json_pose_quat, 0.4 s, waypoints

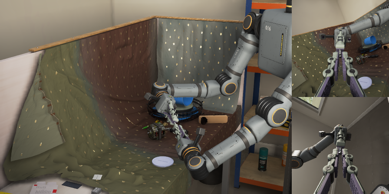R 518 -68 284, 7 97 -24, 44 -25 -86, 6. L 521 -8 269, -7 -97 24, -92 -3 -39, 6. Camera 1111 1415 906, -29 -90 -31, -95 31 -1
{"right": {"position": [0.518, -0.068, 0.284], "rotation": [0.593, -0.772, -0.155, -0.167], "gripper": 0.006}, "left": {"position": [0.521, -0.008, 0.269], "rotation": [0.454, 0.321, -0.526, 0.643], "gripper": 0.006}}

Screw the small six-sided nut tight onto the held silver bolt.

{"right": {"position": [0.518, -0.067, 0.284], "rotation": [0.602, -0.781, -0.106, -0.129], "gripper": 0.021}, "left": {"position": [0.522, -0.009, 0.269], "rotation": [0.302, 0.198, -0.583, 0.728], "gripper": 0.000}}
